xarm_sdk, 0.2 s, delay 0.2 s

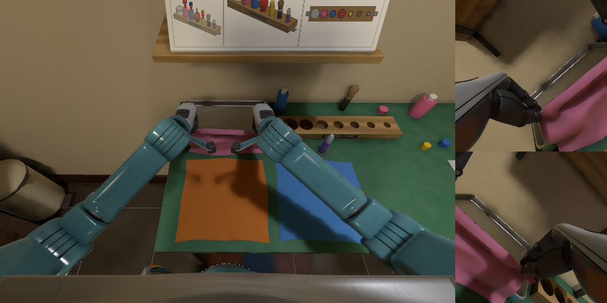R 540 -89 860, 30 -1 -95, 95 -1 30, 0, tips 13 39 125, 22 48 125, 3 48 125. L 542 103 860, 30 0 -95, -95 1 -30, 0, tips 14 -40 125, 22 -51 126, 3 -46 124. Base. Head 0 57. Camera 134 0 1361, 54 0 -84, 0 -100 0
right.set_servo_cartesian([539.7, -88.6, 859.9, 162.6, 0.1, 89.4])
right.set_gripper_position(0)
right.move_thumb(13.4, 39.4, 125.1)
right.move_index(21.7, 47.5, 124.8)
right.move_middle(3.2, 48.1, 125.3)
left.set_servo_cartesian([542.3, 103.3, 859.9, -162.7, 0.0, -90.6])
left.set_gripper_position(0)
left.move_thumb(13.9, -40.0, 125.2)
left.move_index(21.8, -50.6, 125.8)
left.move_middle(2.6, -46.3, 123.9)
base.move(0.0, 0.0, 0.0)
head.move(0.0, 57.3)

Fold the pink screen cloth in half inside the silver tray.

right.set_servo_cartesian([571.0, -88.7, 845.6, 163.9, 0.1, 89.4])
right.move_thumb(20.3, 77.9, 104.9)
right.move_index(17.4, 23.6, 111.7)
right.move_middle(5.0, 36.0, 118.3)
left.set_servo_cartesian([573.8, 103.3, 846.6, -163.7, 0.0, -90.6])
left.move_thumb(20.0, -78.6, 105.1)
left.move_index(17.8, -23.9, 111.2)
left.move_middle(5.4, -37.6, 118.7)
base.move(-0.1, 0.1, 0.0)
head.move(0.1, 57.3)
